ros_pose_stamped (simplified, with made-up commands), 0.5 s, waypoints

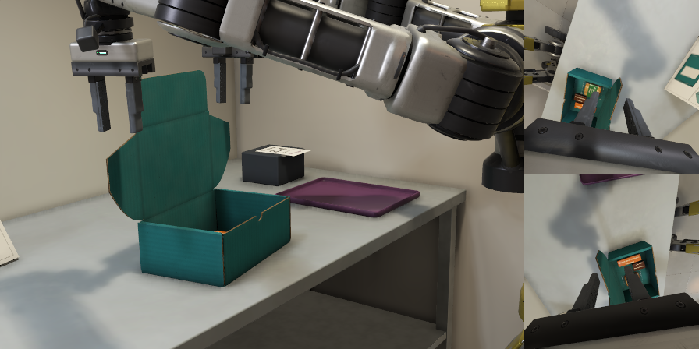R 569 -105 255, -1 7 -100, -100 4 1, 44. L 556 219 253, 1 -7 -100, 99 17 0, 44. Base. Camera -148 971 406, 51 -83 -23, -86 -52 -3
right_pose: {position: {x: 0.5691, y: -0.1047, z: 0.2548}, orientation: {x: -0.693, y: 0.720, z: 0.029, w: 0.023}}
right_gripper: {position: 0.0443}
left_pose: {position: {x: 0.5557, y: 0.2187, z: 0.2534}, orientation: {x: 0.643, y: 0.765, z: -0.021, w: 0.026}}
left_gripper: {position: 0.0443}
base: {forward: 0.0000, left: 0.0000, turn_left: 0.000}

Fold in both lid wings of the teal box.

right_pose: {position: {x: 0.5880, y: -0.1039, z: 0.2508}, orientation: {x: -0.693, y: 0.720, z: 0.025, w: 0.025}}
left_pose: {position: {x: 0.5676, y: 0.2150, z: 0.2497}, orientation: {x: 0.644, y: 0.765, z: -0.020, w: 0.027}}
